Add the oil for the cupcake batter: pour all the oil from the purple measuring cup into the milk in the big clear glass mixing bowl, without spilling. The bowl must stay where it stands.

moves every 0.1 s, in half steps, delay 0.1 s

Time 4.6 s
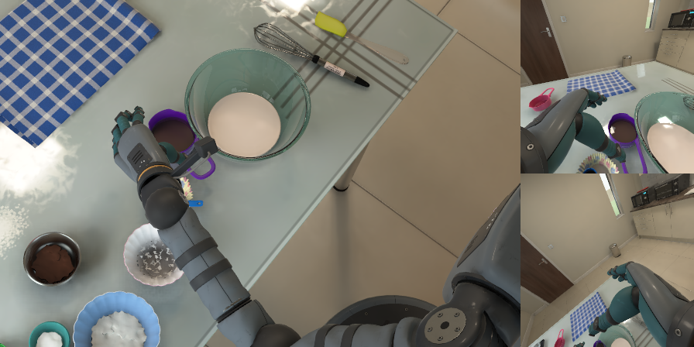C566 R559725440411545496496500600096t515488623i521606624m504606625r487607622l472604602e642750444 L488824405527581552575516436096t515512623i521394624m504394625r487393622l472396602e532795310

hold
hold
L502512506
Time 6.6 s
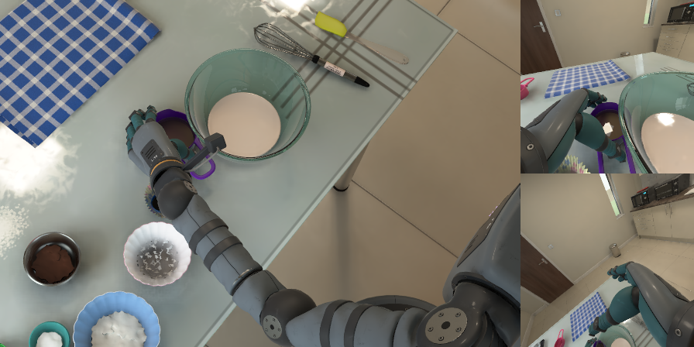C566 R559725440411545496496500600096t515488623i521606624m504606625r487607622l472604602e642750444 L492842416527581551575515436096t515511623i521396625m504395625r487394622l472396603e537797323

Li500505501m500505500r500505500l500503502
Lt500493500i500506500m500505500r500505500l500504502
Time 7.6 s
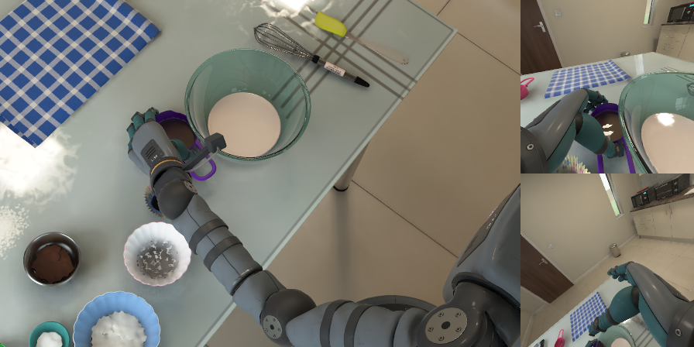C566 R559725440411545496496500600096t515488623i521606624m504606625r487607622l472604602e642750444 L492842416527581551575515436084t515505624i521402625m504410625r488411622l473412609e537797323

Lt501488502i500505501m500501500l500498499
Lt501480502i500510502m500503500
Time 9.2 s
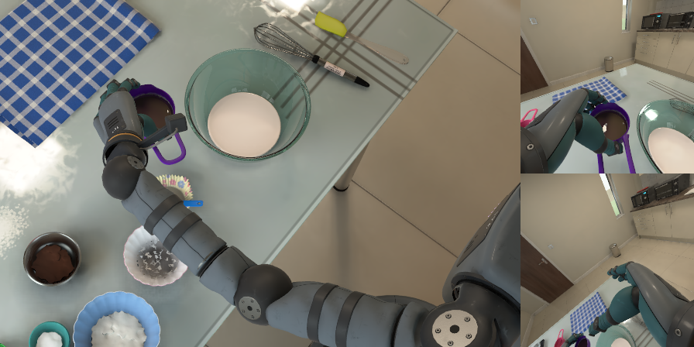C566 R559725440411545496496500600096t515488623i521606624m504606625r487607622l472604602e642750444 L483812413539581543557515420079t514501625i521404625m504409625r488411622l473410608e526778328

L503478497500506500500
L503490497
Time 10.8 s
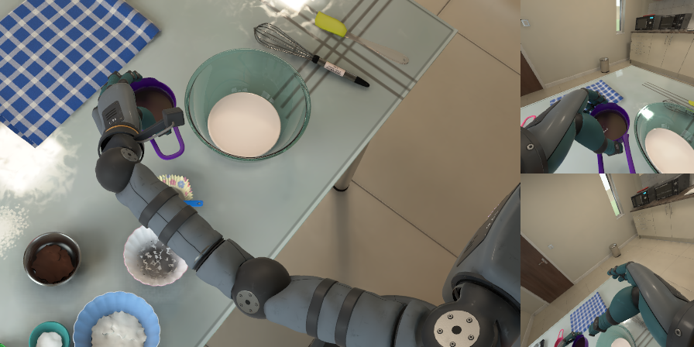C566 R559725440411545496496500600096t515488623i521606624m504606625r487607622l472604602e642750444 L483809413540581542555515418079t514500625i521403625m503409625r488411622l473410609e525777328

hold
L514500498502504499500
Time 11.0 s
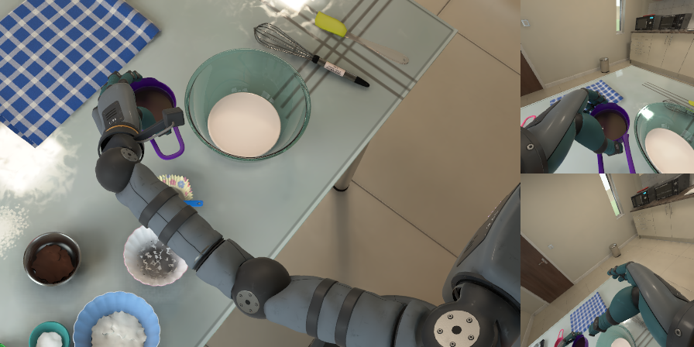C566 R559725440411545496496500600096t515488623i521606624m504606625r487607622l472604602e642750444 L483809413540581542555515418079t514500625i521403625m503409625r488411622l473410609e525777328

L526502502502508499500
L542504508500512500500
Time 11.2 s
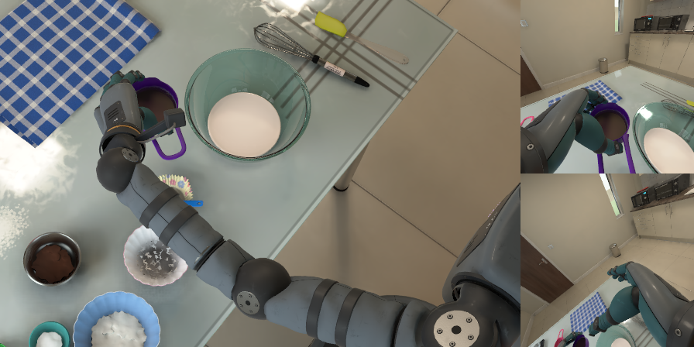C566 R559725440411545496496500600096t515488623i521606624m504606625r487607622l472604602e642750444 L484810413541581542554515417079t514500625i521403625m503409625r488411622l473410609e526777328

L559506513498516501500
L570508516499518503500
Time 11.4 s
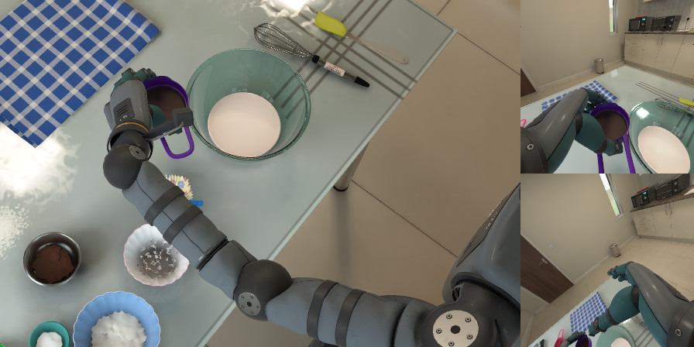C566 R559725440411545496496500600096t515488623i521606624m504606625r487607622l472604602e642750444 L491811415544581538548515413079t514500625i521403625m503409625r488411622l473410609e527780328

L573506519499520504500
L568504517495520512500
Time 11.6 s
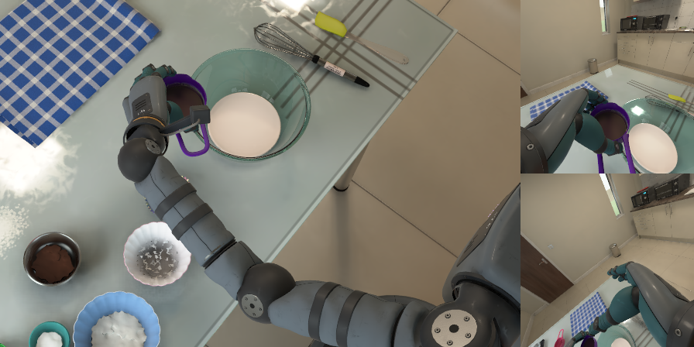C566 R559725440411545496496500600096t515488623i521606624m504606625r487607622l472604602e642750444 L499812417545582535541515410079t514500625i521403625m503409625r488411622l473410609e529783328

L559502513492518521500e504506499
L545498509491512526500
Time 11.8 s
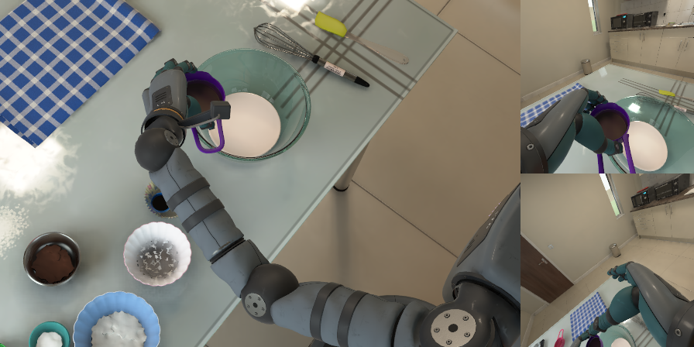C566 R559725440411545496496500600096t515488623i521606624m504606625r487607622l472604602e642750444 L505812419540587529533515407079t514500625i521403625m503409625r488411622l473410609e529784328

L530496503491508526500
L519496500491504526500
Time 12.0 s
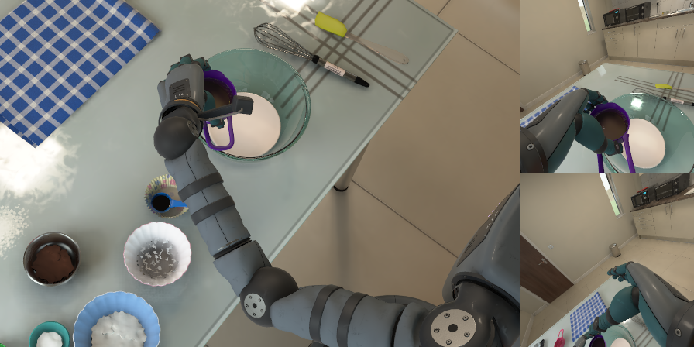C566 R559725440411545496496500600096t515488623i521606624m504606625r487607622l472604602e642750444 L509812420532591524529515405079t514500625i521403625m503409625r488411622l473410609e529784327

L510498499491502526500
L506498500493500523500
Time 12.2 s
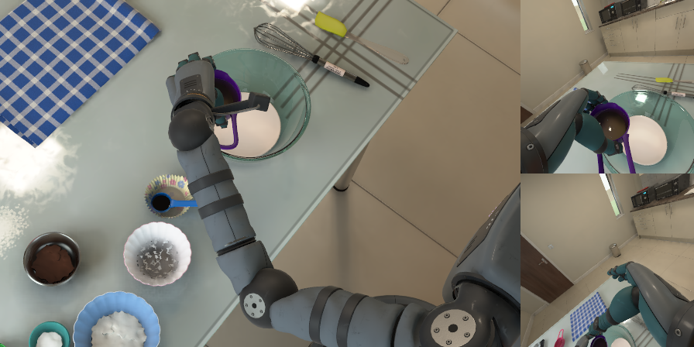C566 R559725440411545496496500600096t515488623i521606624m504606625r487607622l472604602e642750444 L509813420523595521527514405079t515500625i521403625m503409625r488411622l473410609e529784327

L506498500493500523500
L508500500493500523500
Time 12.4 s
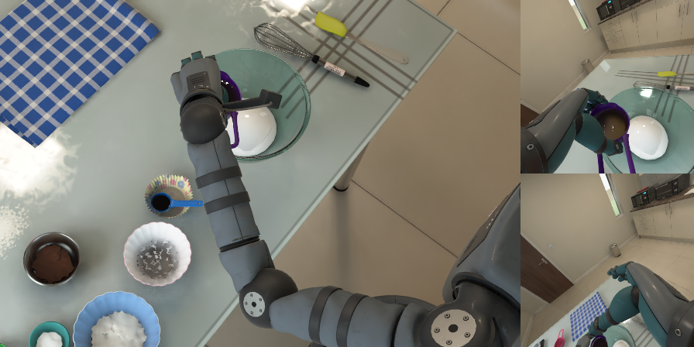C566 R559725440411545496496500600096t515488623i521606624m504606625r487607622l472604602e642750444 L510813420515597518526514404079t515500625i521403625m503409625r488411622l473410609e528784327

L508500498493500523500
L508500498493500523500
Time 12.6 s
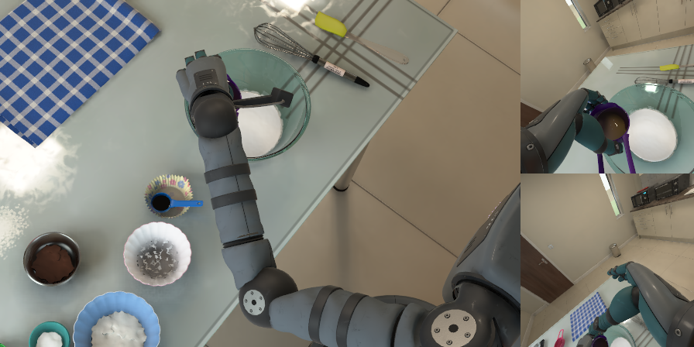C566 R559725440411545496496500600096t515488623i521606624m504606625r487607622l472604602e642750444 L510813420508598516525513404079t515500625i521403625m503409625r488411622l473410609e528784327

L508502500493500523500
L511502501493500523500
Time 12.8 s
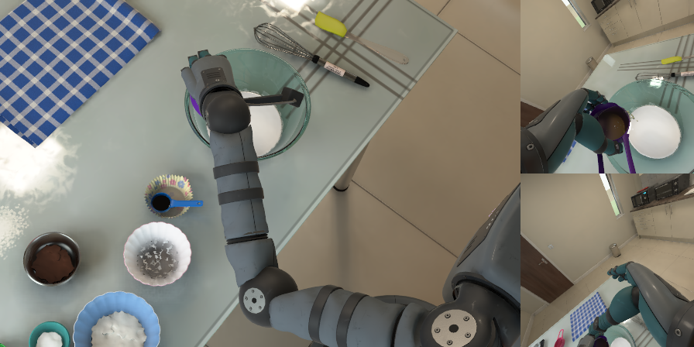C566 R559725440411545496496500600096t515488623i521606624m504606625r487607622l472604602e642750444 L510813420497599512524512404079t515500625i521403625m503409625r488411622l473410609e529784327

L513502500493500523500
L513502500493502525500
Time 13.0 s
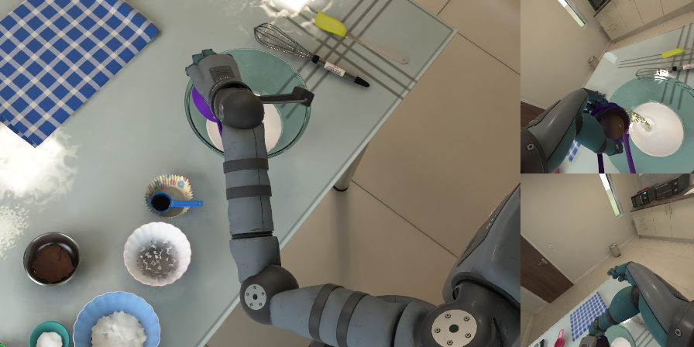C566 R559725440411545496496500600096t515488623i521606624m504606625r487607622l472604602e642750444 L511814421488599509523511403079t515500625i521403625m503409625r488411622l473410609e529784328

L513500500493502525500
L513500500493500525500
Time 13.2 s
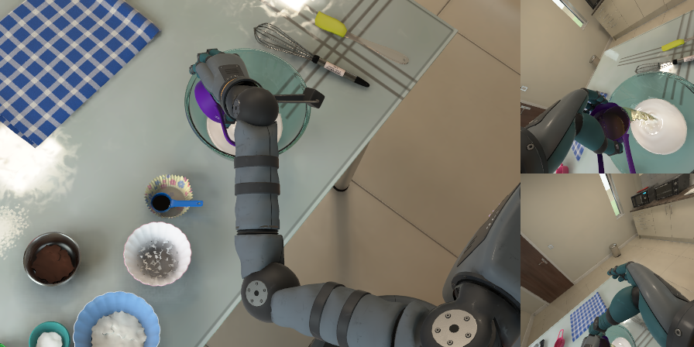C566 R559725440411545496496500600096t515488623i521606624m504606625r487607622l472604602e642750444 L512814421478597506521511403079t515500625i521403625m503409625r488411622l473410609e529784329

L513500500491500526500
L513498500491500524500
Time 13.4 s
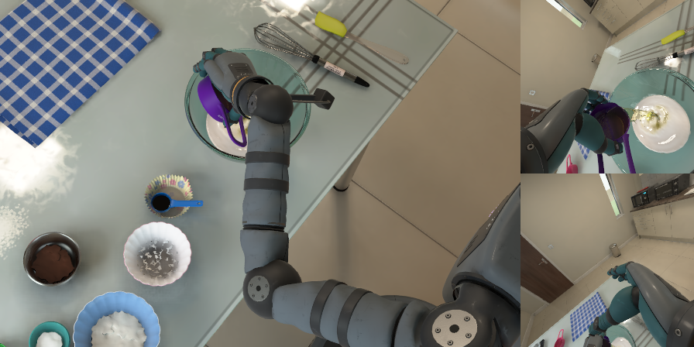C566 R559725440411545496496500600096t515488623i521606624m504606625r487607622l472604602e642750444 L513814421469595503520509402079t515500625i521403625m503409625r488411622l473410609e530784331

L513496502491500526500
L513496502491500526500
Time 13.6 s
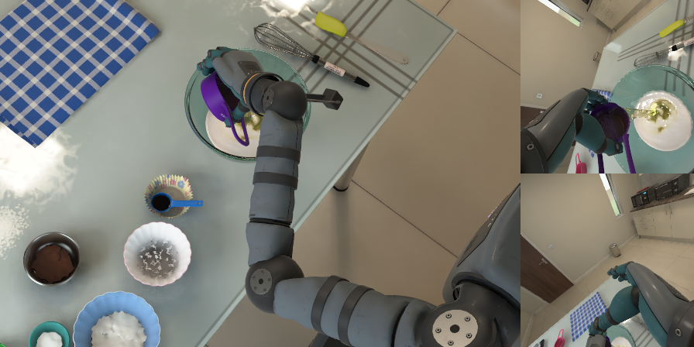C566 R559725440411545496496500600096t515488623i521606624m504606625r487607622l472604602e642750444 L514814421463593500520508402079t515500625i521403625m503409625r488411622l473410609e530783332

L513496500491500526500
L513496500491500526500
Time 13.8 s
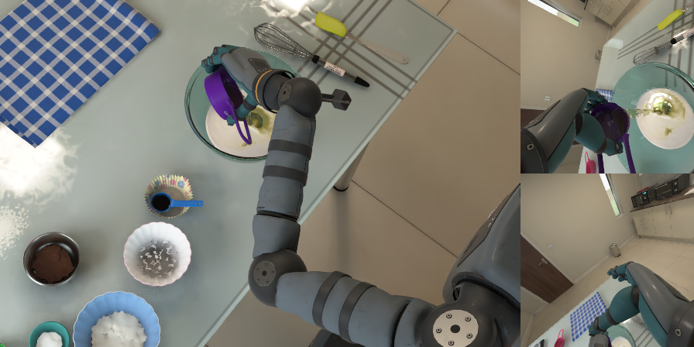C566 R559725440411545496496500600096t515488623i521606624m504606625r487607622l472604602e642750444 L515813422451587496519506402079t515500625i521403625m503409625r488411622l473410609e532783335

L515496502492502528500
L515496502492502528500
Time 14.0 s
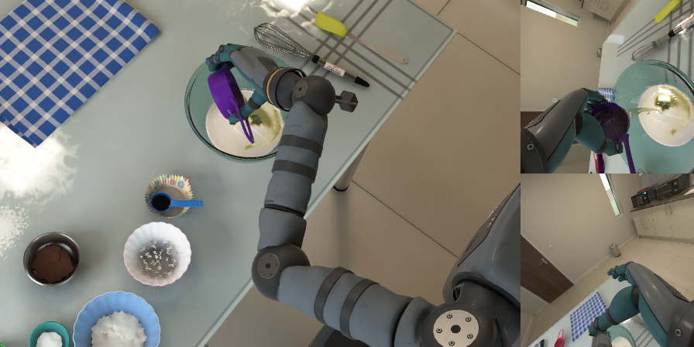C566 R559725440411545496496500600096t515488623i521606624m504606625r487607622l472604602e642750444 L516813422442581493518505402079t515500625i521403625m503409625r488411622l473410609e533783337

L515496502490500530500
L515496502489500531500
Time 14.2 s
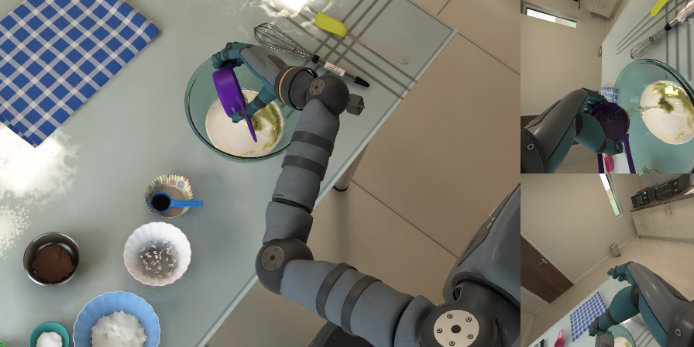C566 R559725440411545496496500600096t515488623i521606624m504606625r487607622l472604602e642750444 L517812423436576492517503402079t515500625i521403625m503409625r488411622l473410609e534783338

L518498503489500533500
L517500501489500533500
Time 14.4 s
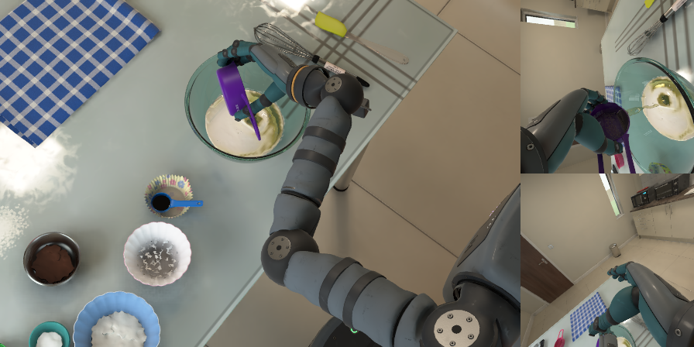C566 R559725440411545496496500600096t515488623i521606624m504606625r487607622l472604602e642750444 L519811423425565487517501401079t515500625i521403625m503409625r488411622l473410609e537782342

L515500502489500533500
L515500502489500533500
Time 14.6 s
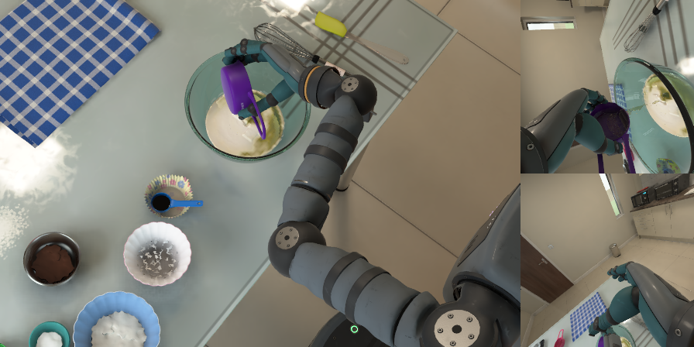C566 R559725440411545496496500600096t515488623i521606624m504606625r487607622l472604602e642750444 L520811424418555485517498401079t515500625i521403625m503409625r488411622l473410609e539782345

L515502502490500535500
L515504502489500533500
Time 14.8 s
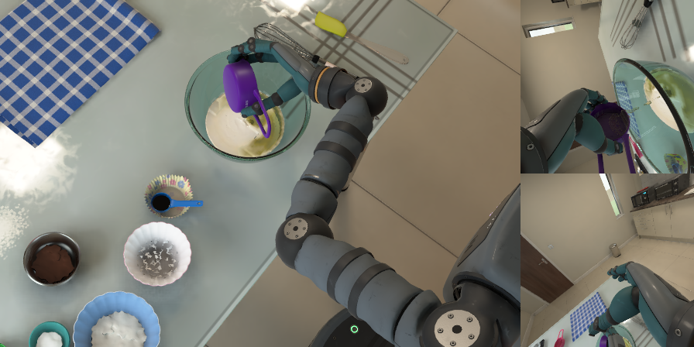C566 R559725440411545496496500600096t515488623i521606624m504606625r487607622l472604602e642750444 L522811424411542483518496402079t515500625i521403625m503409625r488411622l473410609e542782348

L515504502490502530500
L513504500493502525500
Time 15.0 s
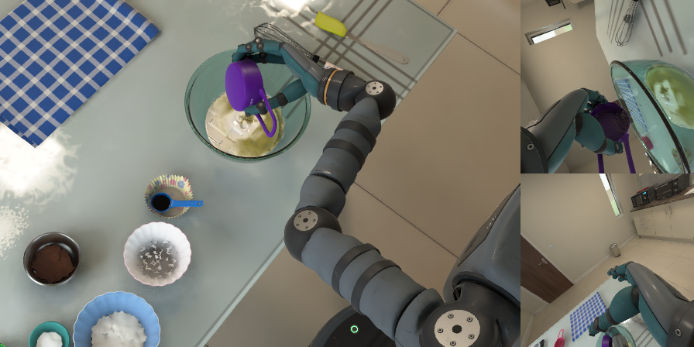C566 R559725440411545496496500600096t515488623i521606624m504606625r487607622l472604602e642750444 L523811425407531482518495402079t515500625i521403625m503409625r488411622l473410609e545783350

L508502500495500516500
L503500497497500509500
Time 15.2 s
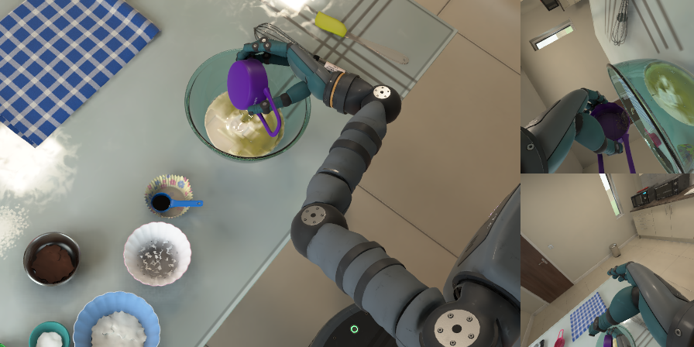C566 R559725440411545496496500600096t515488623i521606624m504606625r487607622l472604602e642750444 L524811425405524481518494402079t515500625i521403625m503409625r488411622l473410609e547783351

hold
hold
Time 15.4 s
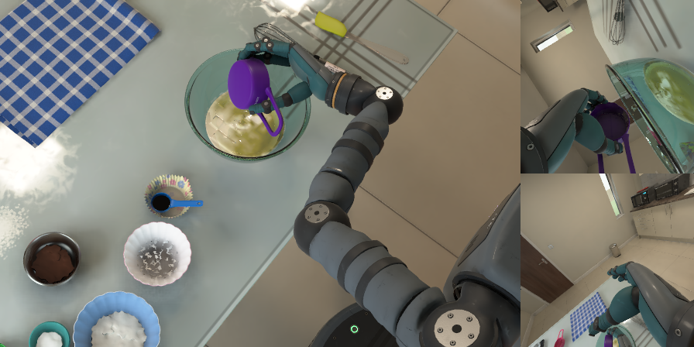C566 R559725440411545496496500600096t515488623i521606624m504606625r487607622l472604602e642750444 L524811425404522481518493402079t515500625i521403625m503409625r488411622l473410609e547783351

hold
hold
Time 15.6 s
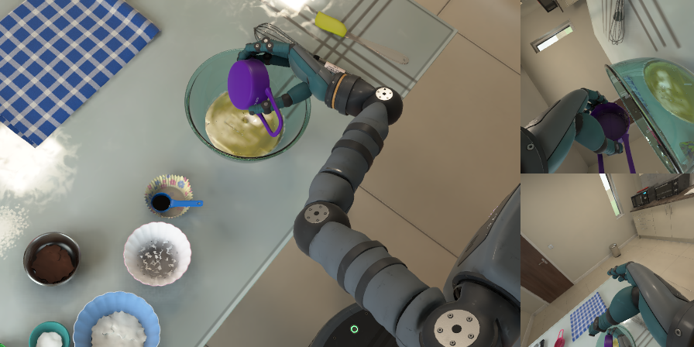C566 R559725440411545496496500600096t515488623i521606624m504606625r487607622l472604602e642750444 L524811425404522481518493402079t515500625i521403625m503409625r488411622l473410609e547783351

hold
hold
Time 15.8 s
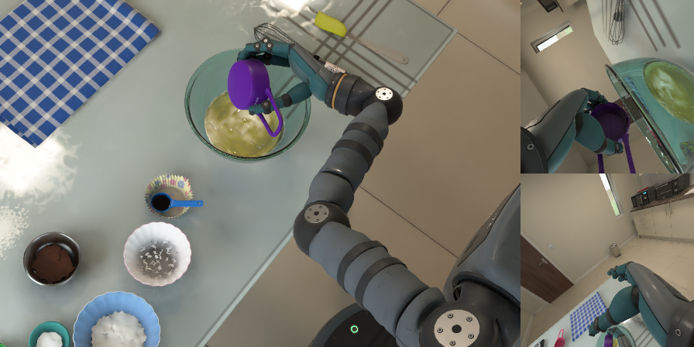C566 R559725440411545496496500600096t515488623i521606624m504606625r487607622l472604602e642750444 L524811425404522481518493402079t515500625i521403625m503409625r488411622l473410609e547783351

hold
hold
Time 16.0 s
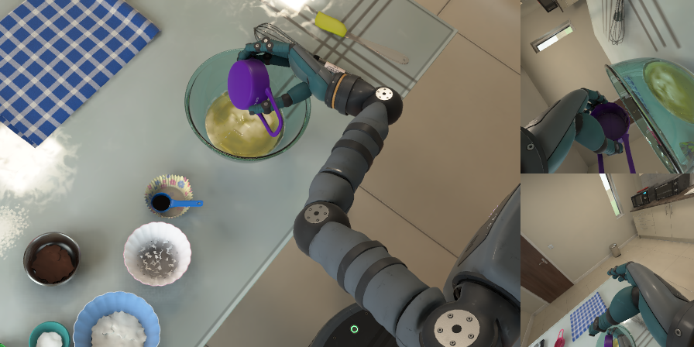C566 R559725440411545496496500600096t515488623i521606624m504606625r487607622l472604602e642750444 L524811425404522481518493402079t515500625i521403625m503409625r488411622l473410609e547783351

L499500498
hold
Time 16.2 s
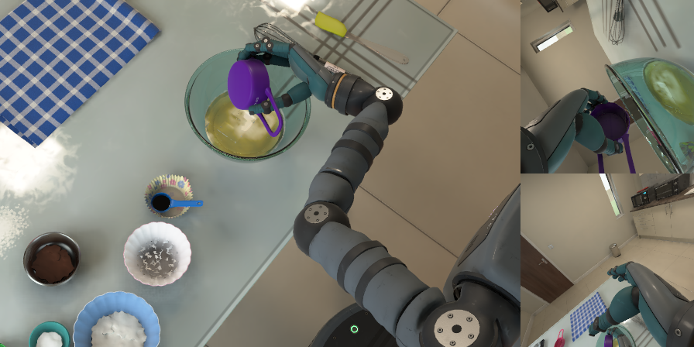C566 R559725440411545496496500600096t515488623i521606624m504606625r487607622l472604602e642750444 L524811425404522481518493402079t515500625i521403625m503409625r488411622l473410609e547783351

L499498498
hold
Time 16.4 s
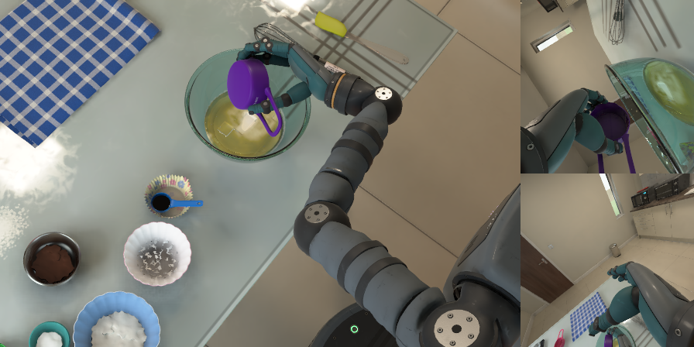C566 R559725440411545496496500600096t515488623i521606624m504606625r487607622l472604602e642750444 L524811425404522481518493402079t515500625i521403625m503409625r488411622l473410609e547783351

hold
hold
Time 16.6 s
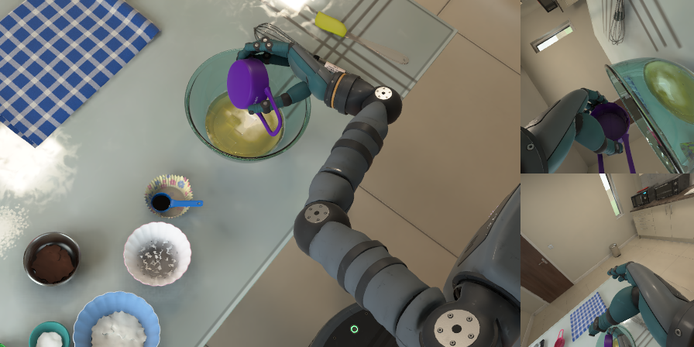C566 R559725440411545496496500600096t515488623i521606624m504606625r487607622l472604602e642750444 L524811425404522481518493402079t515500625i521403625m503409625r488411622l473410609e547783351

hold
hold
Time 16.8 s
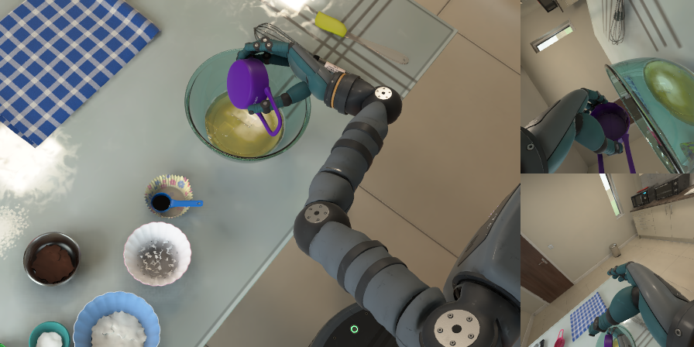C566 R559725440411545496496500600096t515488623i521606624m504606625r487607622l472604602e642750444 L524811425404522481518493402079t515500625i521403625m503409625r488411622l473410609e547783351

hold
hold
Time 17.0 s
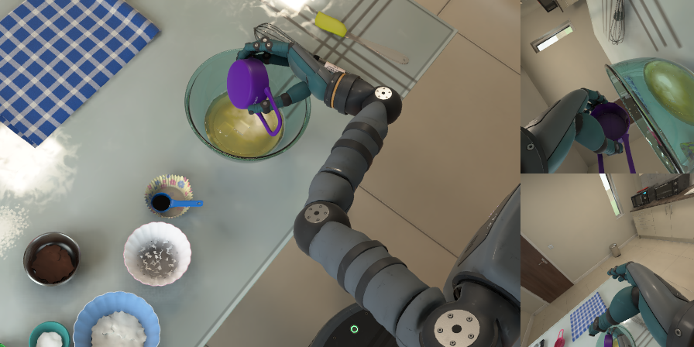C566 R559725440411545496496500600096t515488623i521606624m504606625r487607622l472604602e642750444 L524811425404522481518493402079t515500625i521403625m503409625r488411622l473410609e547783351

hold
hold
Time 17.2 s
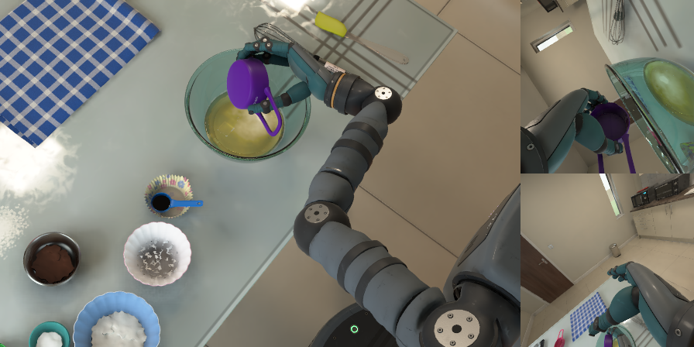C566 R559725440411545496496500600096t515488623i521606624m504606625r487607622l472604602e642750444 L524811425404522481518493402079t515500625i521403625m503409625r488411622l473410609e547783351

hold
L496498495503500491500
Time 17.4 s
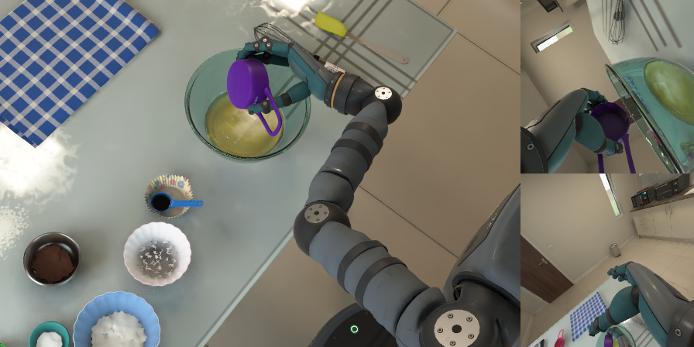C566 R559725440411545496496500600096t515488623i521606624m504606625r487607622l472604602e642750444 L524811425404522481518493402079t515500625i521403625m503409625r488411622l473410609e547783351

L494496494507500481500
L489492493509500474500
